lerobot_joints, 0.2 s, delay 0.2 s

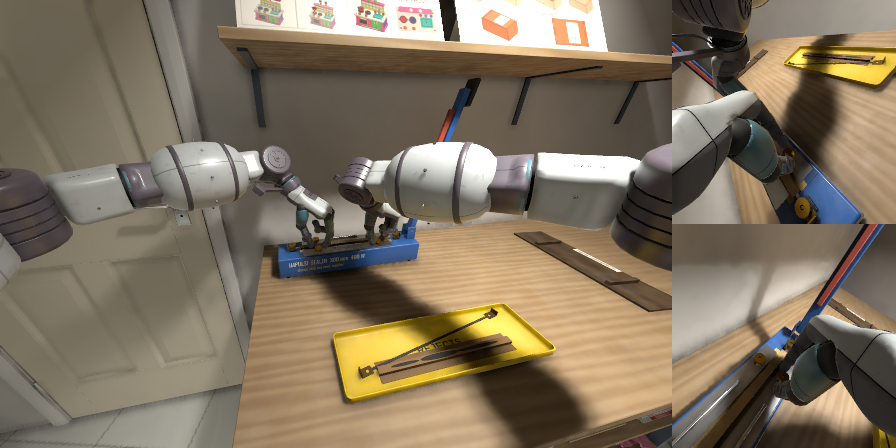R joints 138 14 -103 83 64 -91 119, 896 41 95, 15 10 -98, 68 -73 3, 8, tips 21 38 154, 23 78 155, 8 54 92. L joints -45 130 83 84 126 -66 -56, 810 213 104, 1 -2 -100, -11 99 -3, 8, tips 22 -38 153, 23 -79 154, 9 -54 87. Torso joints 283. Base. Head 14 26. Camera 266 22 443, 87 22 -44, 24 -97 0
{"right_j1.pos": 138.2, "right_j2.pos": 14.3, "right_j3.pos": -103.0, "right_j4.pos": 82.9, "right_j5.pos": 64.2, "right_j6.pos": -90.6, "right_j7.pos": 119.4, "right_grip.pos": 7, "right_thumb_x.pos": 20.8, "right_thumb_y.pos": 37.5, "right_thumb_z.pos": 153.5, "right_index_x.pos": 23.4, "right_index_y.pos": 77.5, "right_index_z.pos": 154.8, "right_middle_x.pos": 8.5, "right_middle_y.pos": 53.9, "right_middle_z.pos": 92.4, "left_j1.pos": -45.4, "left_j2.pos": 130.2, "left_j3.pos": 83.3, "left_j4.pos": 84.2, "left_j5.pos": 126.4, "left_j6.pos": -66.3, "left_j7.pos": -56.0, "left_grip.pos": 6, "left_thumb_x.pos": 21.6, "left_thumb_y.pos": -38.5, "left_thumb_z.pos": 152.6, "left_index_x.pos": 23.5, "left_index_y.pos": -78.8, "left_index_z.pos": 154.0, "left_middle_x.pos": 9.0, "left_middle_y.pos": -54.3, "left_middle_z.pos": 86.9, "t1.pos": 282.6, "forward.pos": 0.0, "left.pos": 0.0, "turn_left.pos": 0.0, "pan.pos": 13.9, "tilt.pos": 25.9}

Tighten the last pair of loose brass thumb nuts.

{"right_j1.pos": 137.8, "right_j2.pos": 9.9, "right_j3.pos": -103.0, "right_j4.pos": 77.0, "right_j5.pos": 67.3, "right_j6.pos": -99.1, "right_j7.pos": 129.5, "right_grip.pos": 0, "right_thumb_x.pos": 21.8, "right_thumb_y.pos": 49.7, "right_thumb_z.pos": 150.5, "right_index_x.pos": 24.9, "right_index_y.pos": 67.0, "right_index_z.pos": 152.3, "right_middle_x.pos": 8.5, "right_middle_y.pos": 53.9, "right_middle_z.pos": 89.9, "left_j1.pos": -44.4, "left_j2.pos": 130.3, "left_j3.pos": 83.4, "left_j4.pos": 84.1, "left_j5.pos": 126.7, "left_j6.pos": -67.0, "left_j7.pos": -55.5, "left_grip.pos": 14, "left_thumb_x.pos": 21.4, "left_thumb_y.pos": -31.9, "left_thumb_z.pos": 153.4, "left_index_x.pos": 23.0, "left_index_y.pos": -83.0, "left_index_z.pos": 154.5, "left_middle_x.pos": 8.0, "left_middle_y.pos": -54.4, "left_middle_z.pos": 92.6, "t1.pos": 280.2, "forward.pos": -0.2, "left.pos": 0.0, "turn_left.pos": 0.0, "pan.pos": 13.9, "tilt.pos": 26.0}
